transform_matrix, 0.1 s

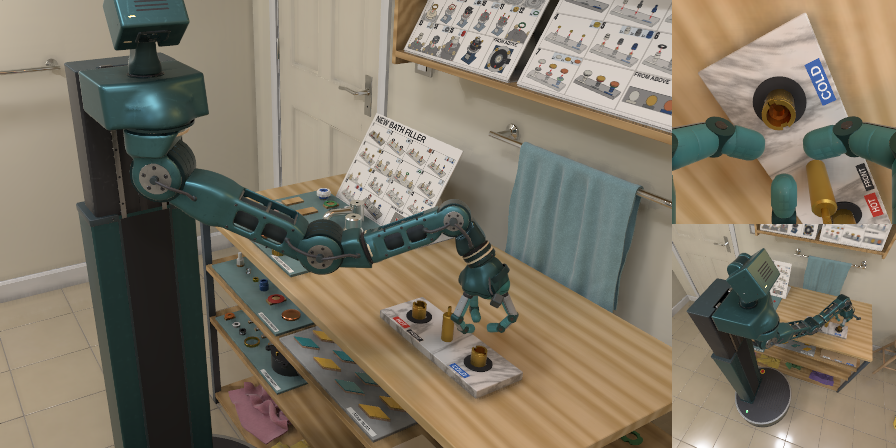R 487 480 106, 1 1 -100, -86 -50 -1, 30, tips 0 -23 136, 20 12 137, -21 12 136. Base. Camera 1325 -433 899, -75 50 -42, 55 83 1
matrix: 0.503 -0.865 0.006 0.487 -0.865 -0.502 0.006 0.480 -0.002 -0.008 -1.000 0.106; gripper: 0.030; thumb: 0.000 -0.023 0.136; index: 0.020 0.012 0.137; middle: -0.021 0.012 0.136
base: 0.000 0.000 0.000

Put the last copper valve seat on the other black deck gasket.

matrix: 0.547 -0.837 -0.003 0.443 -0.837 -0.547 0.004 0.476 -0.005 0.000 -1.000 0.129; gripper: 0.031
